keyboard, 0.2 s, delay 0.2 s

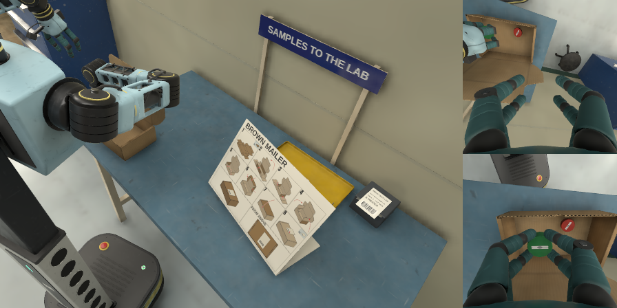R -417 820 901, 0 100 -1, -77 1 64, 10, tips 19 -13 130, 19 14 130, -19 19 130, -19 -19 130. L -552 591 1032, 13 96 24, -86 -1 51, 46, tips 18 31 131, 19 -31 131, -19 -31 131, -19 31 131. Base. Camera 956, 4 73 68, 100 -6 0

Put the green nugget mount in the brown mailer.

R> a1 f36 x10
